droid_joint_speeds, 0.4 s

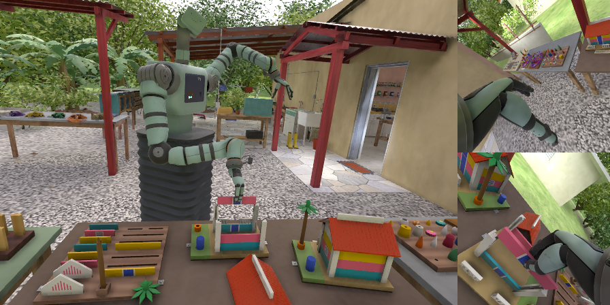R joints 13 18 -25 100 27 -124 124, 420 -260 865, -2 -3 -100, 54 -84 1, 2, tips 13 32 104, 18 47 105, 3 46 105. L joints -12 135 11 115 117 -42 49, 435 355 1231, 0 0 -100, -100 0 0, 81, tips 13 10 103, 18 -89 104, 3 -90 105. Torso joints 367. Base. Camera 679 -1042 1280, -35 90 -27, 92 38 6

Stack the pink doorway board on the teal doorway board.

[0.00, 0.02, -0.05, -0.08, -0.04, 0.11, 0.00, 1.00, -0.003, -0.003, 0.000, 0.001, 0.002, 0.001, 0.000, 0.000, 0.000, 0.00, 0.00, 0.00, 0.00, 0.00, 0.00, 0.00, 0.00, 0.000, 0.000, 0.000, 0.000, 0.000, 0.000, 0.000, 0.000, 0.000, 0.000, 0.000, 0.000, 0.000]
